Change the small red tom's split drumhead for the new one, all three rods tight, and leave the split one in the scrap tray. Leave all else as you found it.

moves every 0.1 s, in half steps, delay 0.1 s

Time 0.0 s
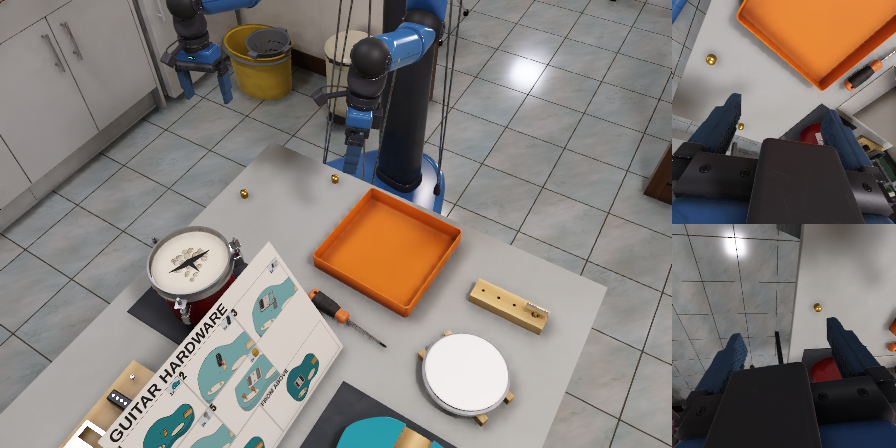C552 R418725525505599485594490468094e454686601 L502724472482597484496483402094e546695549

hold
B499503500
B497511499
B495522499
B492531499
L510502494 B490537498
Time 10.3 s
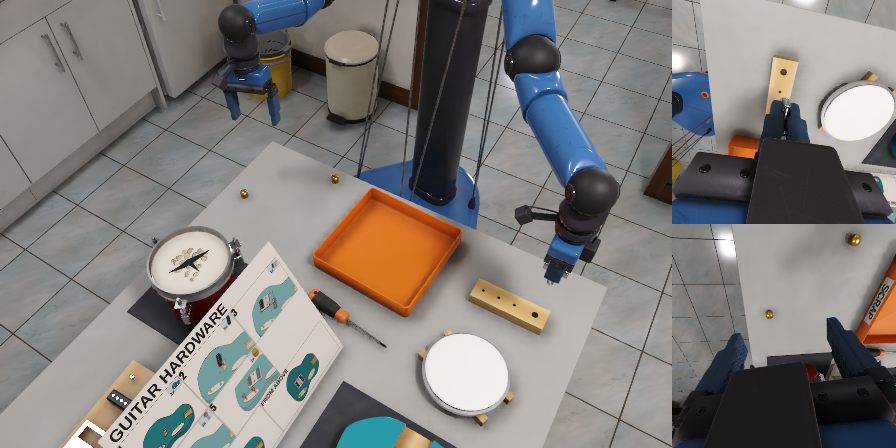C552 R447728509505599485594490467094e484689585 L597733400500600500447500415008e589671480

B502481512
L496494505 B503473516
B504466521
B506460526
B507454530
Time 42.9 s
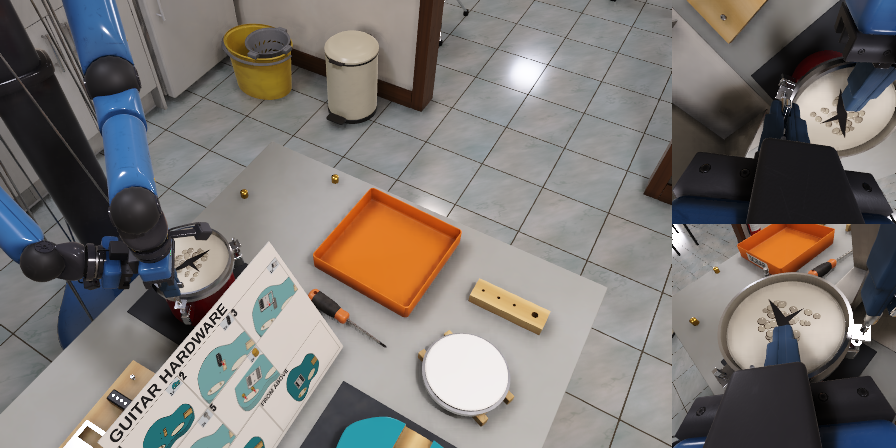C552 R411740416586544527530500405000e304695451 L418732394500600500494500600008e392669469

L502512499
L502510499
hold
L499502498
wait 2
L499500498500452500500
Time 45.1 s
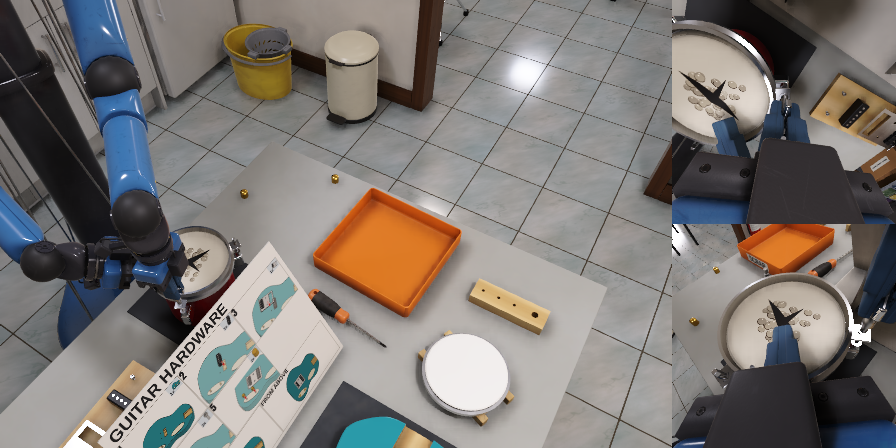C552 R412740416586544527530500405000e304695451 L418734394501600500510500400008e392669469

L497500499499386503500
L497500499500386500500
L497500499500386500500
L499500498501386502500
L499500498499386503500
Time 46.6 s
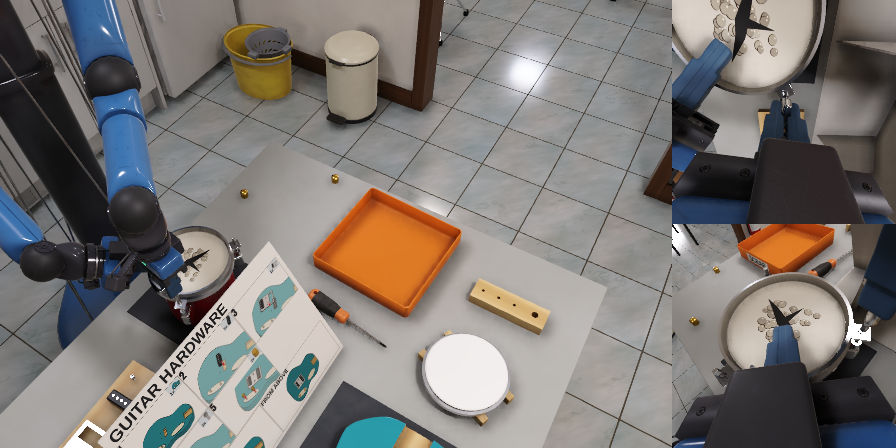C552 R411740416586544527530500405000e304695451 L418731394501600500553500415008e392669469

L502502499501604502500
L502502499501606502500
L501500497500606500500
L501500497500604500500
L502500499500604500500
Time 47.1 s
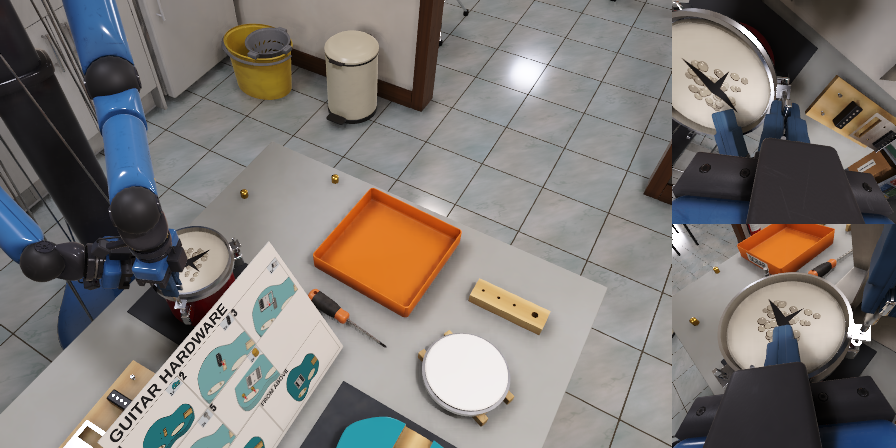C552 R411740416586544527530500405000e304695451 L418732394500600500458500409008e392669469

L502500499500606500500
L502500499500606500500
L502500499500606500500
L502502499500598500500
L500506500500560500500
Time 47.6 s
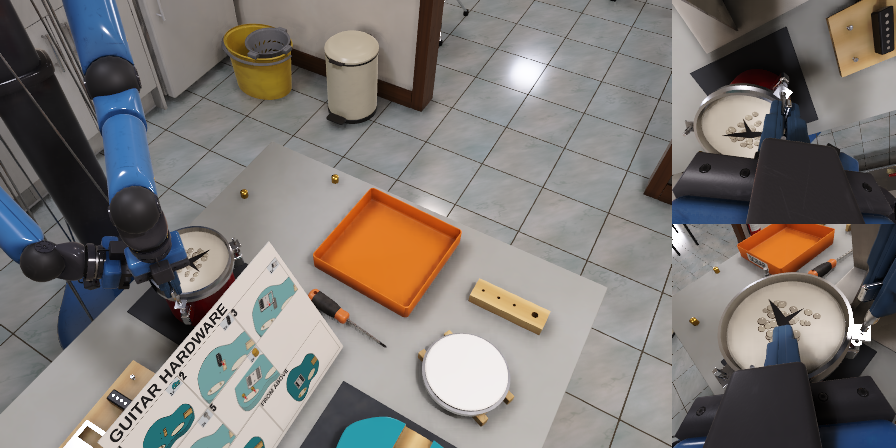C552 R411740416586544527530500405000e304695451 L418732394500600500401500485008e392669469

L500510500500520500500
L501510497
L501510497
hold
hold
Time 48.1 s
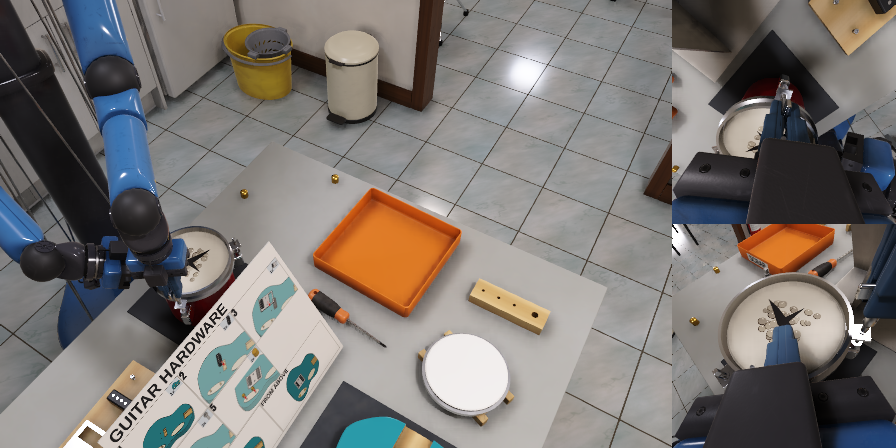C552 R412740416586544527530500405000e304695451 L418734394501600500400501494008e392669469

hold
L500502500500452500500
L500502500500404500500
L497502499501388502500
L497502499501388502500
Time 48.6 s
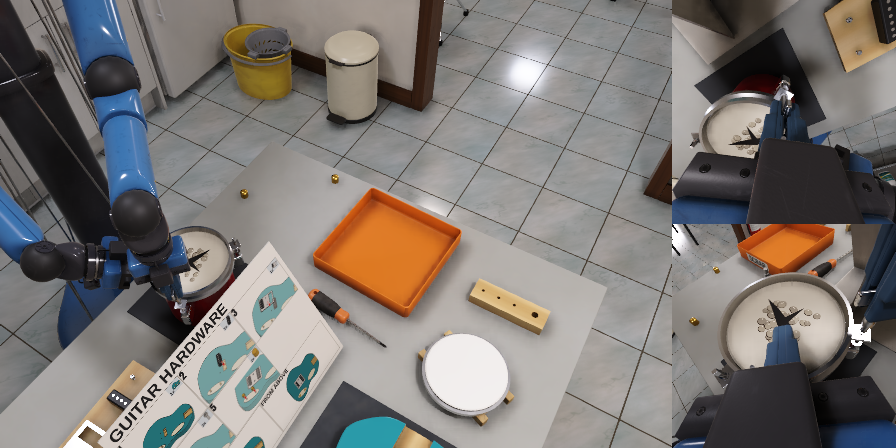C552 R412740416586544527530500405000e304695451 L418734394501600500413501450008e392669469

L497502499499386503500
L498502501499386503500
L497502499501386502500
L501498497500394500500
L501486497500434500500
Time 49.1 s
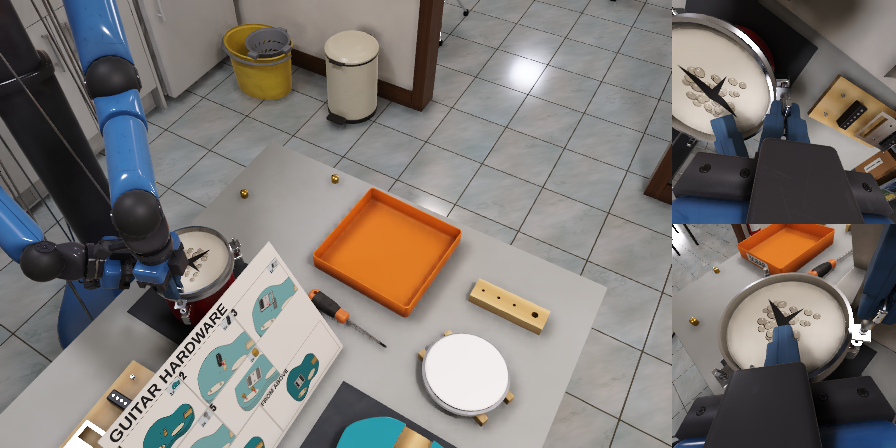C552 R411740416586544527530500405000e304695451 L418734394500600500502500400008e392669469

L503474501500480500500
L508468507500522500500
L516468512500550500500
L522478519501574502500
L525488525501592502500
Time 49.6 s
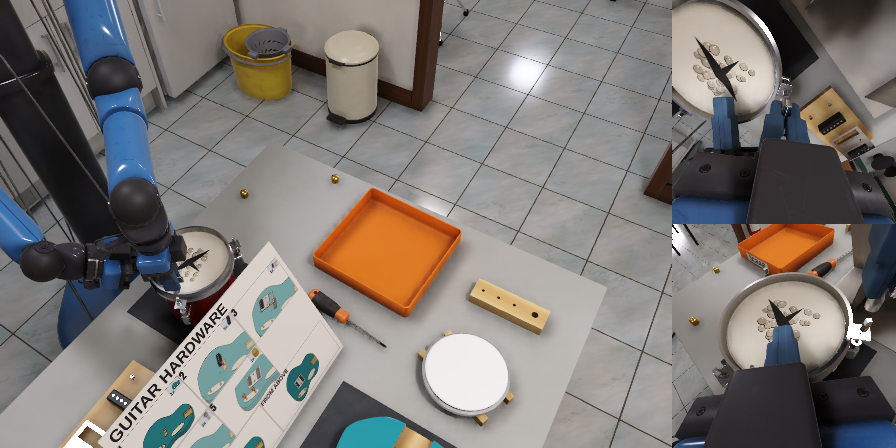C552 R411740416586544527530500405000e304695451 L420726396500600499496500400008e393671471

L529492527500600500500
L527494528500602500500
L526498529502602499500
L526498529502600499500
L526498529500600500500
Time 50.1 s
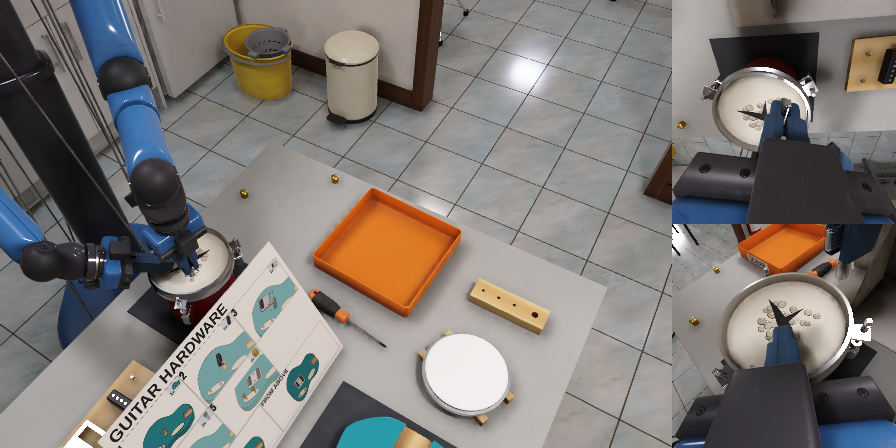C552 R411740416586544527530500405000e304695451 L428724405500600500411500453008e395675477

L524498530500602500500
L522498531500602500500
L522498531500602500500
L522498531500602500500
L520500532502602499500
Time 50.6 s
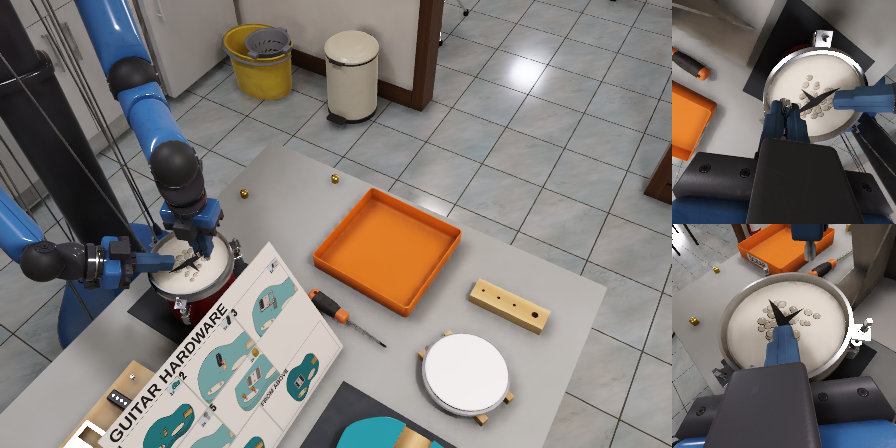C552 R411740416586544527530500405000e304695451 L434724414500600499411500547008e397679483

L519500533502602499500
L519500533500600500500
L519500533500600500500
L517500534500602500500
L515504535500602500500
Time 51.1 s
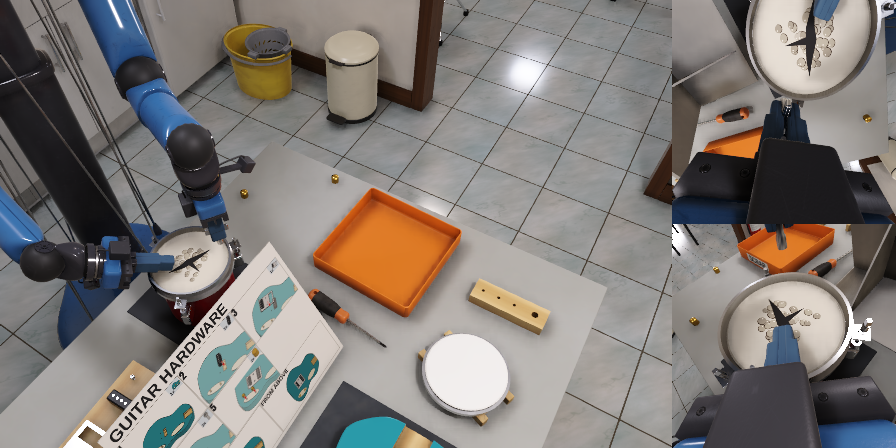C552 R411740416586544527530500405000e304695451 L438723422500600500478500598008e397683489

L514508533500598500500
L511518528502584499500
L509524520502562499500
L505518509500534500500
L503506501
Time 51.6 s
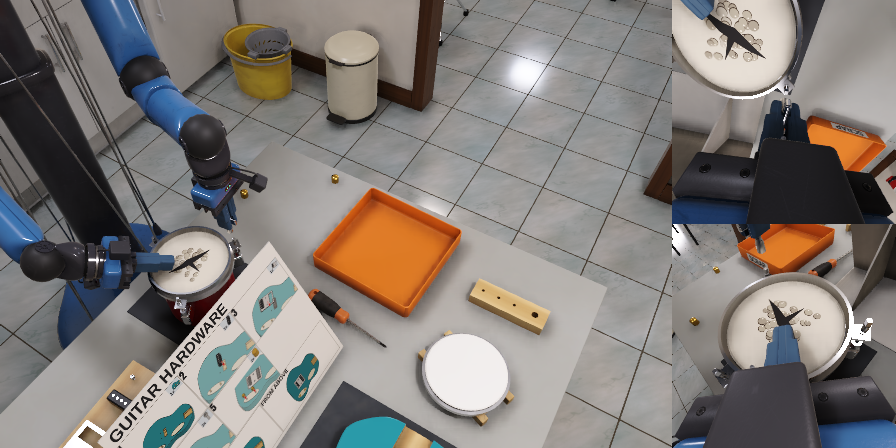C552 R411740416586544527530500405000e304695451 L441727430500600500551500586008e397686494

hold
hold
L500516500500504500500
L500530500500506500500
L502530499500504500500
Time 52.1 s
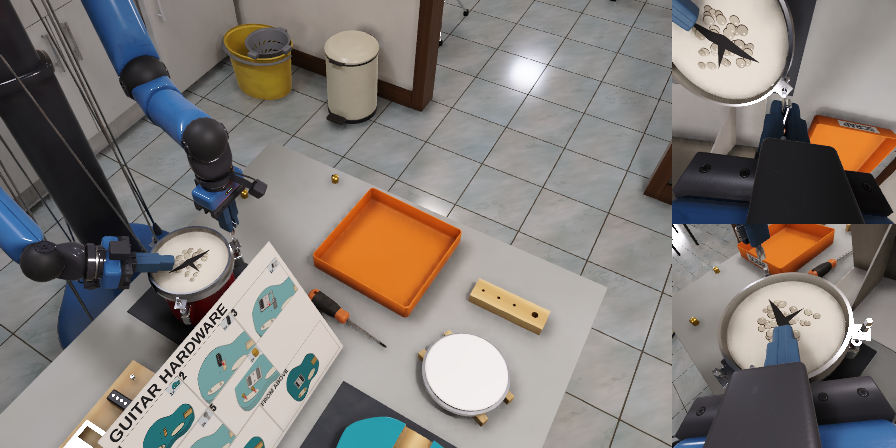C552 R411740416586544527530500405000e304695451 L441731430500600500555500584008e396687495

L502524499
L502516499
L500512500500496500500
L500506500500478500500
L501502497501460502500
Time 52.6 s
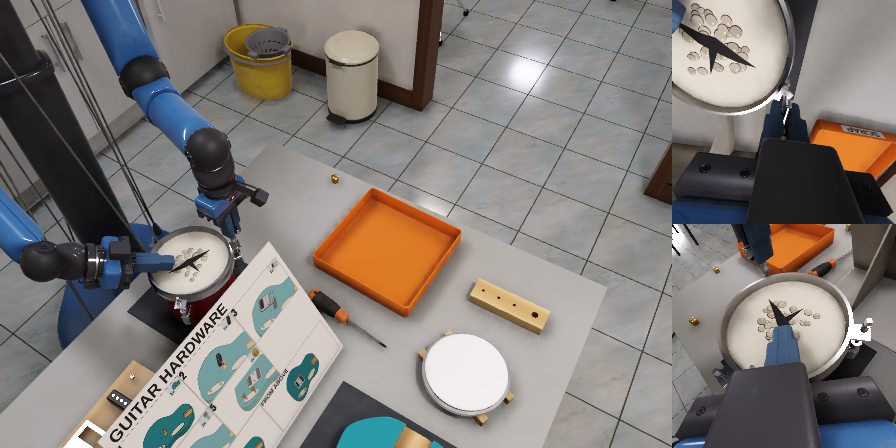C552 R411740416586544527530500405000e304695451 L441735430501600500545500589008e396687495

L501500497501470502500
hold
L500500500500498500500
hold
L500500500500492500500
L500500500500452500500
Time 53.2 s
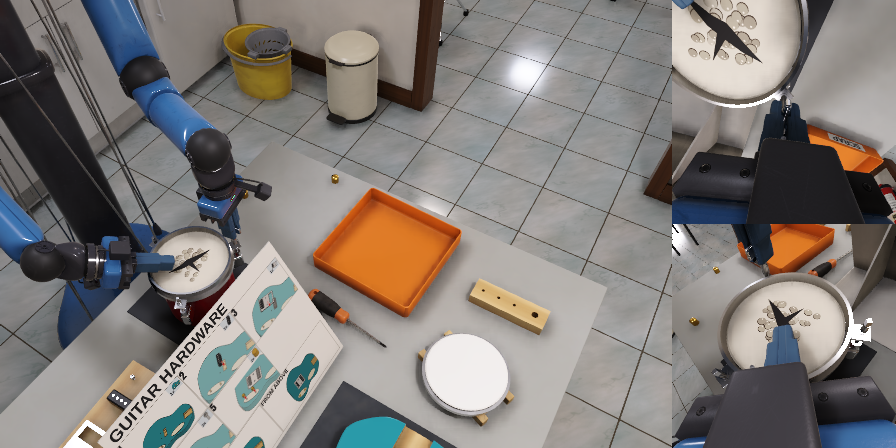C552 R412740416586544527530500405000e304695451 L441735430500600500535500594008e396687495

L500500500500410500500
L502500499501392502500
L502500499501388502500
L500500500500388500500
L500500500502390499500
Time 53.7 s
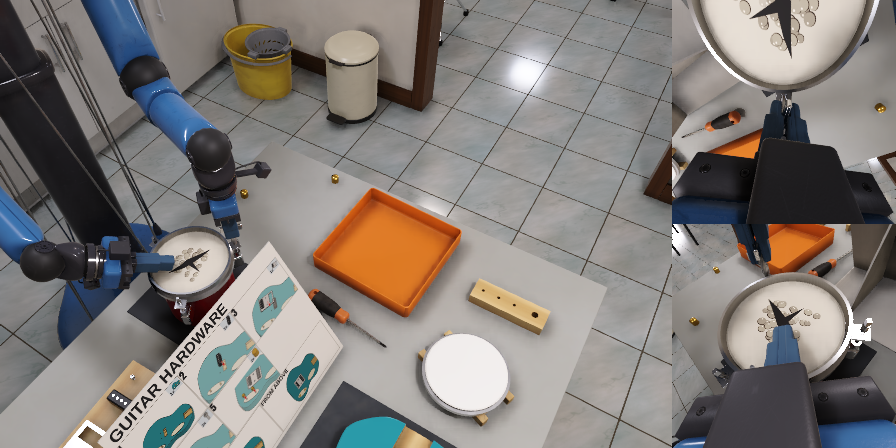C552 R411740416586544527530500405000e304695451 L441735430500600500452500588008e396687495

L500500500501390502500
L500500500501388502500
L500500500501388502500
L500500500501390502500
L500500500501390502500
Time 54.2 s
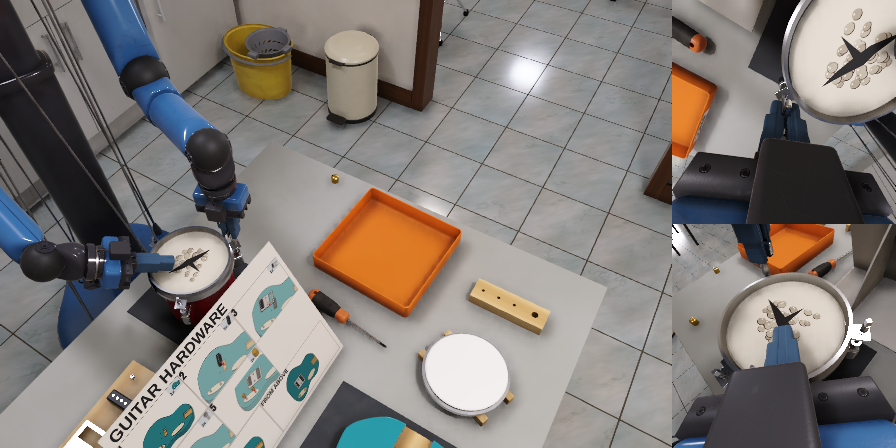C552 R412740416586544527530500405000e304695451 L441735430500600500400500501008e396687495

L500500500501390502500
L500500500501388502500
L500500500501388502500
L500500500503390501500
L500500500502390499500
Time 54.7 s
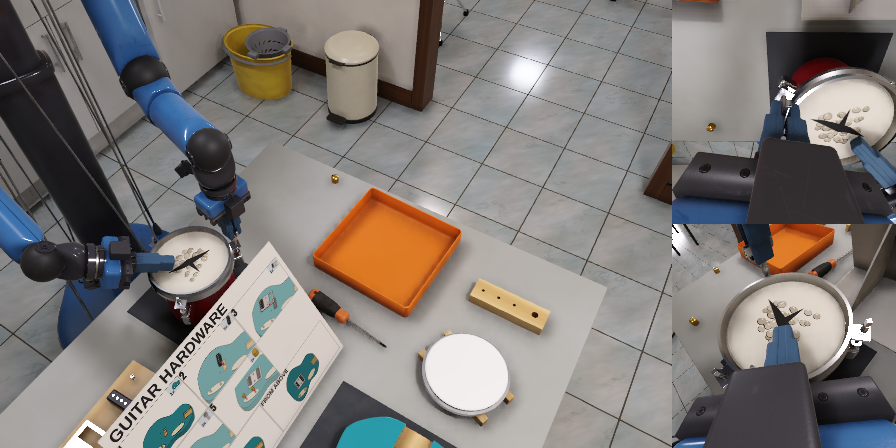C552 R412740416586544527530500405000e304695451 L441735430500600500458500409008e396687495

L500500500500390500500
L500500500500388500500
L500500500501388502500
L500500500501390502500
L499500498500390500500
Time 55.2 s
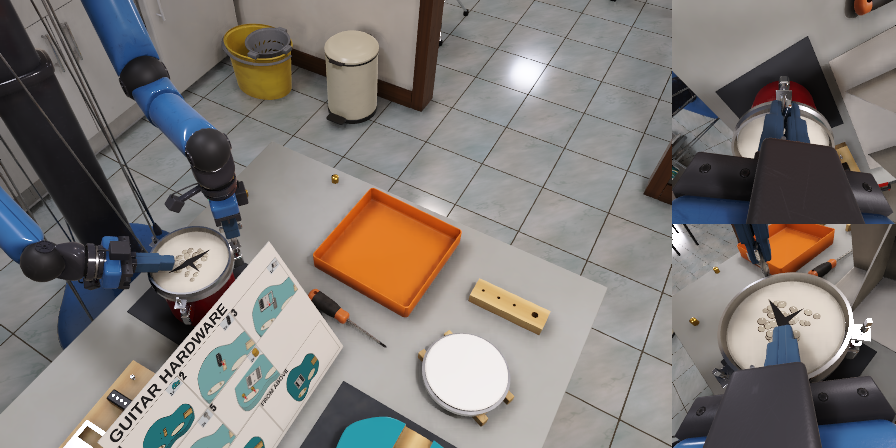C552 R412740416586544527530500405000e304695451 L441735430500600500558500419008e396687495

L499500498500388500500
L499500498500390500500
L500500500500390500500
L500500500500390500500
L499498498500396500500
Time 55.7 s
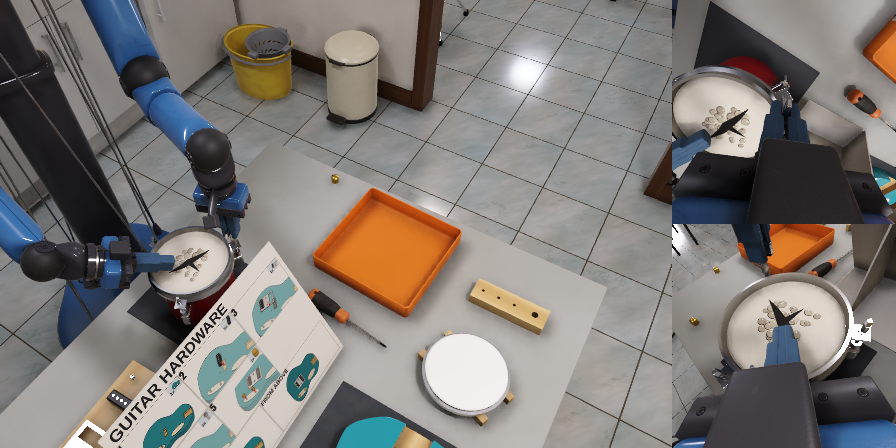C552 R412740416586544527530500405000e304695451 L441734430500600500599500510008e396687495

L499492498501436502500
L500484500501486502500
L500488500500544500500
L501496497500592500500
L501500497500612500500
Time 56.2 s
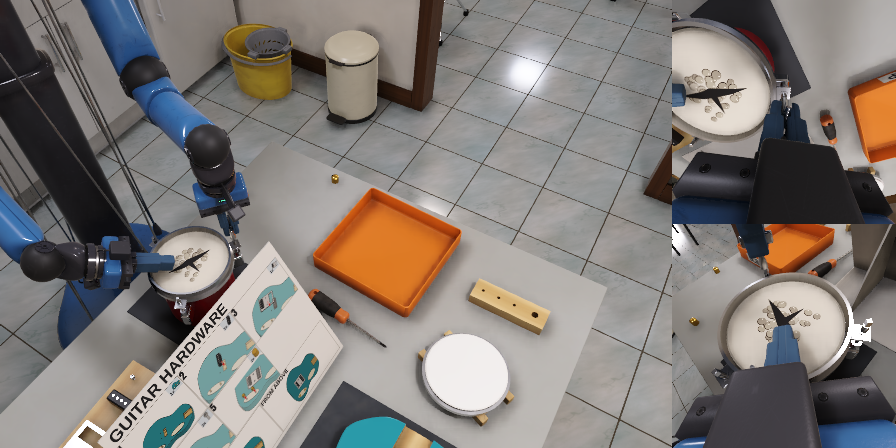C552 R411740416586544527530500405000e304695451 L441732430500600500600500503008e396687495

L502500499500612500500
L502502499500614500500
L502502499500614500500
L502500499501614502500
L502500499501614502500
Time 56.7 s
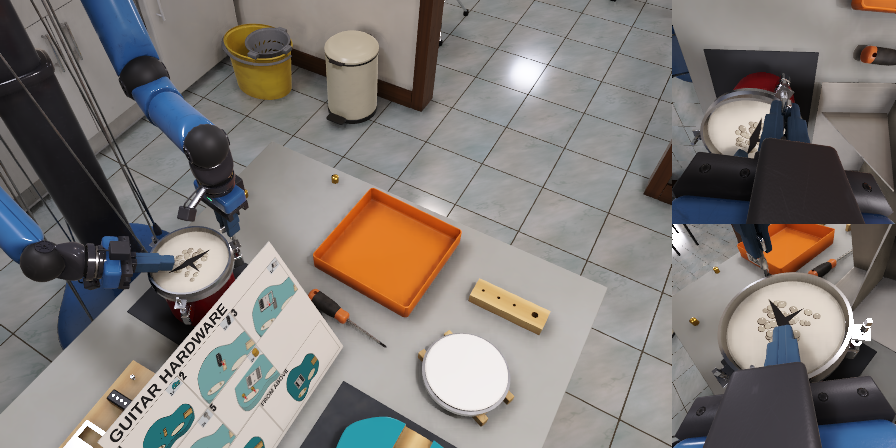C552 R411740416586544527530500405000e304695451 L441732430500600500559500419008e396687495

L501500497500614500500
L502502499500614500500
L502500499500614500500
L502500499500614500500
L500500500500614500500
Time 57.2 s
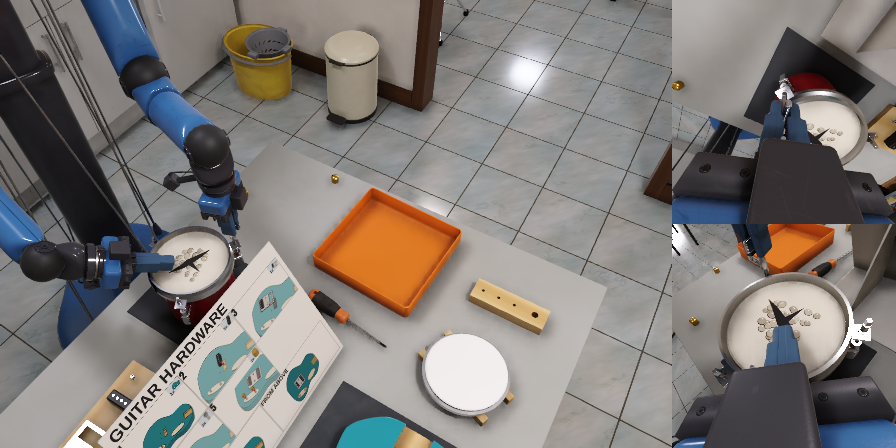C552 R411740416586544527530500405000e304695451 L441732430500600500456500410008e396687495

L500502500500614500500
L501502497501614502500
L501500497501614502500
L502500499500614500500
L502500499500614500500
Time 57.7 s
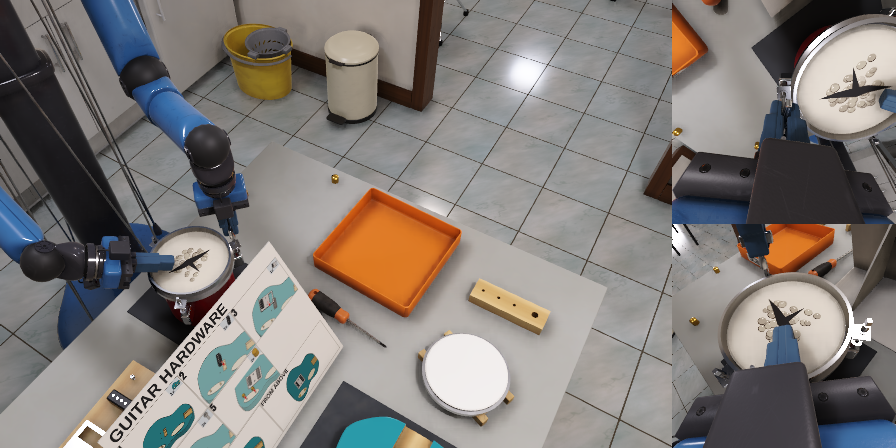C552 R411740416586544527530500405000e304695451 L441732430500600500400500497008e396687495

L502500499500614500500
L502500499500614500500
L500502500500614500500
L501502497500608500500
L501506497500566500500
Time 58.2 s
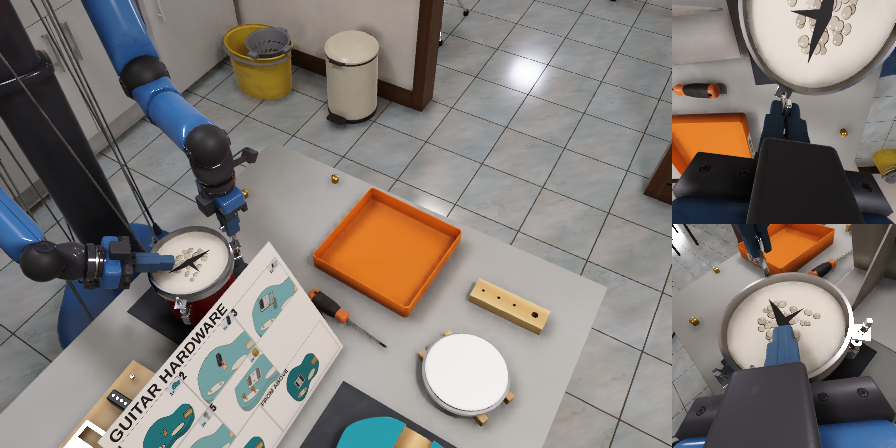C552 R411740416586544527530500405000e304695451 L441732430500600501450500587008e396687495

L502508499500522500500
L500510500500504500500
L502510499
hold
hold
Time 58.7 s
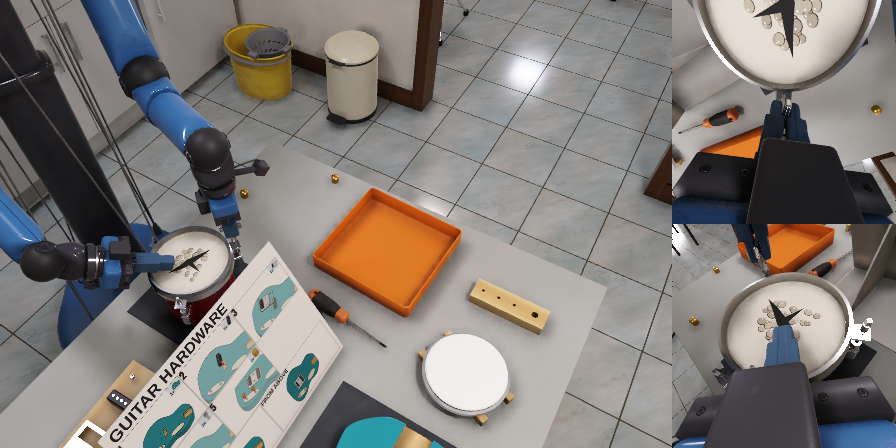C552 R411740416586544527530500405000e304695451 L441734430500600500468500595008e396687495

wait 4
L502502499
hold
hold
L502500499
L502500499500492500500
L502500499500452500500
L502500499500410500500
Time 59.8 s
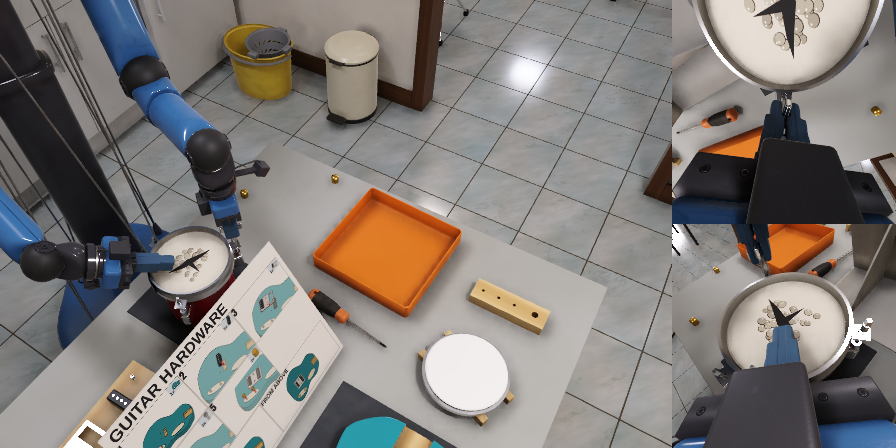C552 R411740416586544527530500405000e304695451 L441734430500600500454500589008e396687495

L502500499500390500500
L502500499500386500500
L502500499500386500500
L502500499500386500500
L502500499500386500500
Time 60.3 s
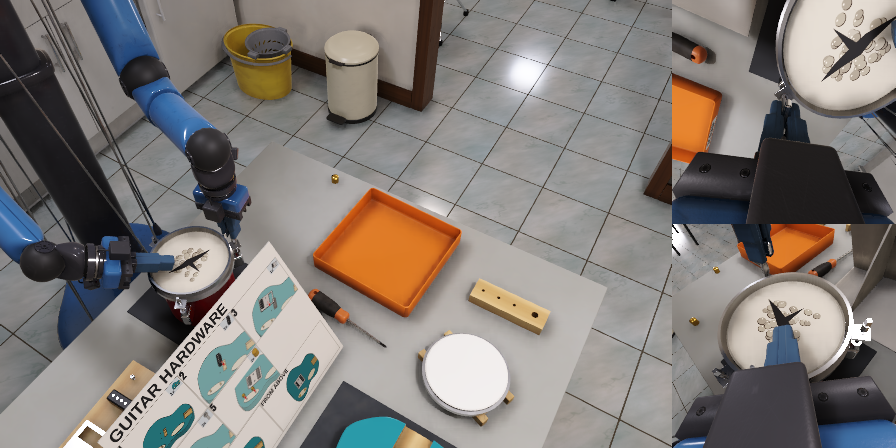C552 R411740416586544527530500405000e304695451 L441734430500600500400500502008e396687495

L502500499501386502500
L502500499501386502500
L500500500500384500500
L500500500502384499500
L500500500500386500500
